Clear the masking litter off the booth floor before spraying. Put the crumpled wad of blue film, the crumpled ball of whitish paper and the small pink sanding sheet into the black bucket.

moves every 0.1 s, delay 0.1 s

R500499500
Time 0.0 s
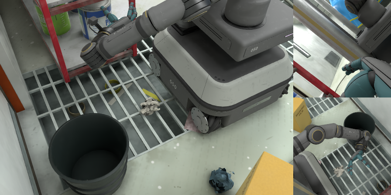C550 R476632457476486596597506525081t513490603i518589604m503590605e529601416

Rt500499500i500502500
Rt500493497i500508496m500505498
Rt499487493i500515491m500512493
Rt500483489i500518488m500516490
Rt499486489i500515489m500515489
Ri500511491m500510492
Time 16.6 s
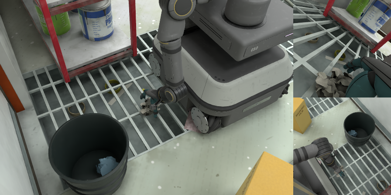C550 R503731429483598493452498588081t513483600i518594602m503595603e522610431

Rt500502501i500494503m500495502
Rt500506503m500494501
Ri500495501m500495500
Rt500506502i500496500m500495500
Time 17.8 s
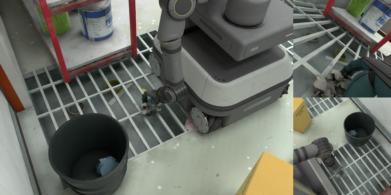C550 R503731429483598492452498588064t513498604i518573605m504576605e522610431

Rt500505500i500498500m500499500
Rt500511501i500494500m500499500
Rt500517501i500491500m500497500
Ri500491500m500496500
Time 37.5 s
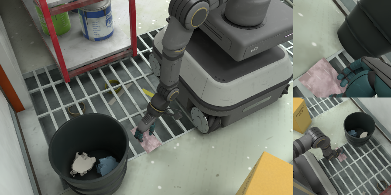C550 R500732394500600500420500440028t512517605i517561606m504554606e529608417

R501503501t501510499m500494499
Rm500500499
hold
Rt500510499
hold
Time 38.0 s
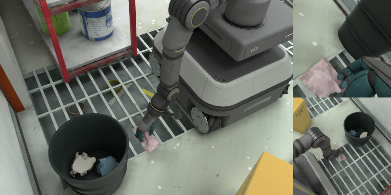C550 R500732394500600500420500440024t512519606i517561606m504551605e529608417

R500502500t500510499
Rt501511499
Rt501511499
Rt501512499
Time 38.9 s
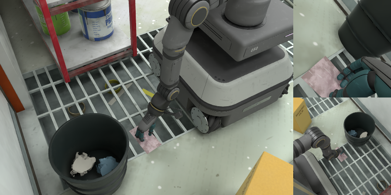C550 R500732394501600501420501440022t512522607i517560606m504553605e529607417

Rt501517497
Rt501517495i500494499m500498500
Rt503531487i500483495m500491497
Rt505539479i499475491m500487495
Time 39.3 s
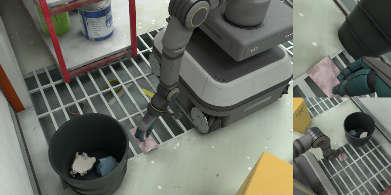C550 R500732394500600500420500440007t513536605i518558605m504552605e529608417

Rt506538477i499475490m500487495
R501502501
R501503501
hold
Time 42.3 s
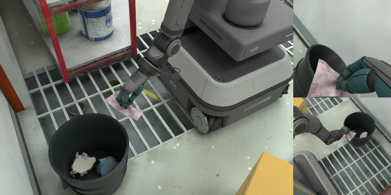C550 R485666381479596484424474441000t511543603i516552604m503550605e540557424

R442501454502499498500
R445513456503499496500
R455529465504500495500
R467542474505500494500
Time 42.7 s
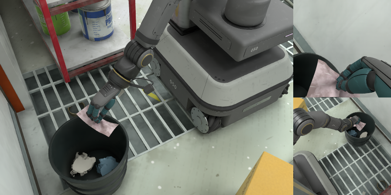C550 R466665365482597486424477440000t511543603i516552604m503550605e535567421

R481553485506500493500
R490558493506500492500
R497558499505501493500
R500554501504501495500
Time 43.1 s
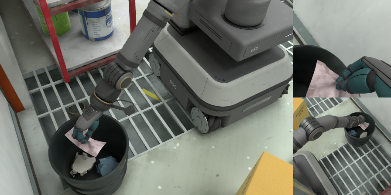C550 R457680358490599492422487439000t511543603i516552604m503550605e529588417

R501547501502500497500
R501538500t507531480i500481492
R500525501t505517490i501490496m501497498
Rt503488501i502508501m501512501
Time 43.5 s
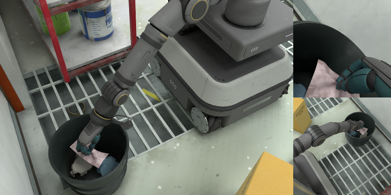C550 R457697358495600496421494439000t510543603i515552604m502550605e528605417

Rt503463502i503521501m501522501
Rt502463502i501524501
Rt500472500i500515501m500514500
Ri500505500
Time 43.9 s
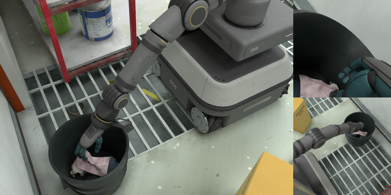C550 R457700359495600496421494439040t513516606i518569605m503568606e529609418

hold
Rm500501500
hold
hold
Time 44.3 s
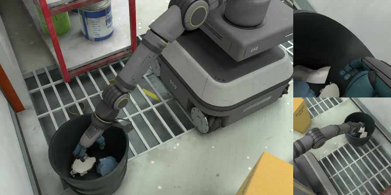C550 R457700359495600496421494439057t513504605i518574605m503574605e529609418

hold
hold
hold
R500486499500500501500
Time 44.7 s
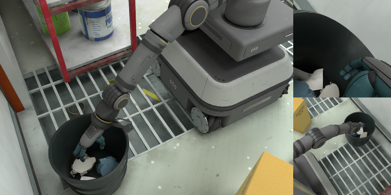C550 R457700359495600496421493439058t513504604i518574605m503574606e529609418

R500471499499500502500
R501450499498500504500
R503436501496500505500t500497500i500503500m500503500
R509426505495500506500t500492500i500509500m500508500
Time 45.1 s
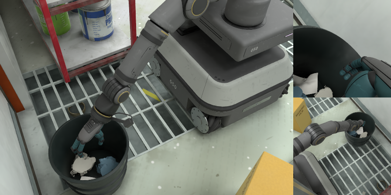C550 R457692358493600495422491439058t513504604i518574605m503574606e528600417

R516424511494500508500t500487499i500513500m500513500
R526429519493500510500t500489499i500510499m500512500
R534437524492500511500i500506499
R534450525492500510500
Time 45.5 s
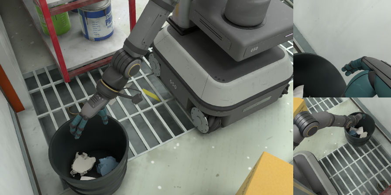C550 R461668361484598488423480439081t512492604i518587605m503587606e533573419

R529463521494500508500
R518479513
R509490506498500502500
hold
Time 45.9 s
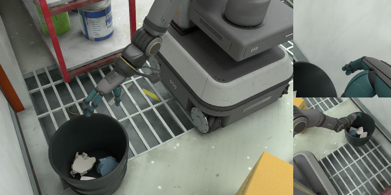C550 R471653368474594480426467442081t512490603i518589604m503590606e541557423

hold
hold
hold
hold
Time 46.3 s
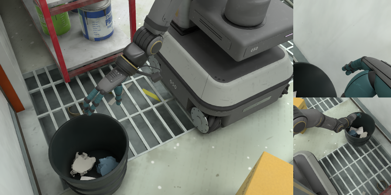C550 R471653369474594479426466442081t512490603i518589604m503590606e541557424

hold
hold
hold
hold
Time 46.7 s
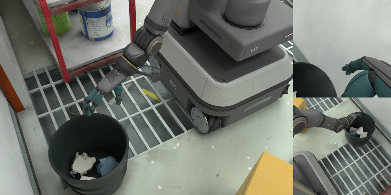C550 R471653369474594479426466442081t512490603i518589604m503590606e541557424

done
